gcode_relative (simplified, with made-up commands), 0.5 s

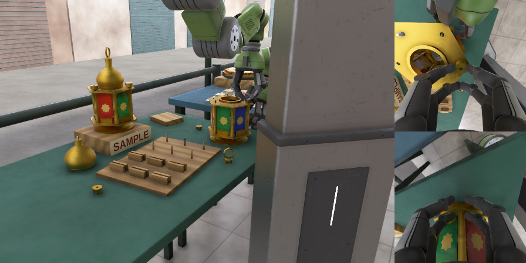R 392 -18 42, -13 35 -93, -93 -36 0, 17, tips 19 -17 147, 18 17 147, -18 16 146, -18 -17 147. L 304 28 162, -10 7 -99, -63 -78 1, 17, tips 19 17 145, 18 -16 145, -18 -5 141, -18 6 141. Base. Camera -697 400 422, 92 -19 -34, -20 -98 0

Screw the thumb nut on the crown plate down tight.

T1 G91 G1 X0.8 Y0.3 Z1.0
T2 G91 G1 X0.7 Y-0.6 Z2.9 A0.0 B0.0 C0.0 S24.5
T2 M100 (thumb) 0.1 4.0 -0.2
T2 M100 (index) 0.0 -5.7 0.6
T2 M100 (middle) 0.0 -5.3 1.0
T2 M100 (ring) 0.0 5.3 1.0
